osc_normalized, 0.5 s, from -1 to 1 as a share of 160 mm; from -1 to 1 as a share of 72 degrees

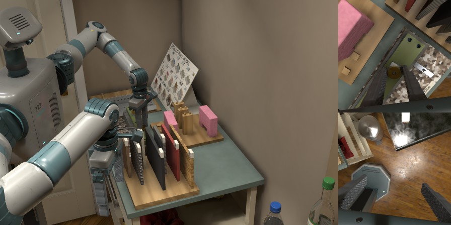R 439 -282 380, 0 0 -100, 0 -100 0, 128. L 312 487 105, 0 0 -100, -30 -95 0, 37. Base. Camera 785 -1100 1146, -18 84 -51, 98 19 -4

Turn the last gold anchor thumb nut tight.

[0.000, 0.000, 0.000, 0.000, 0.000, 0.000, -1.00, 0.000, 0.000, 0.001, 0.000, 0.002, 0.590, 0.43, 0.000, 0.000, 0.000]
